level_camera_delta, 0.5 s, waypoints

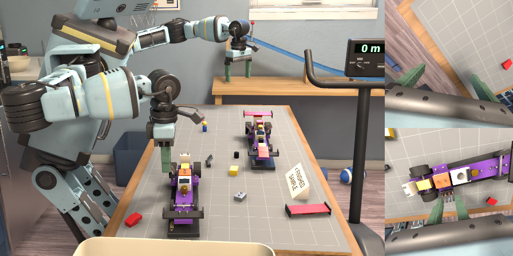R -72 435 933, 0 100 0, 0 0 -100, 28. L 194 386 1723, 0 100 0, -78 0 -63, 110. Base. Camera 528, 0 34 94, 100 1 0

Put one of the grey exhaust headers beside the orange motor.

R503502505500499500494
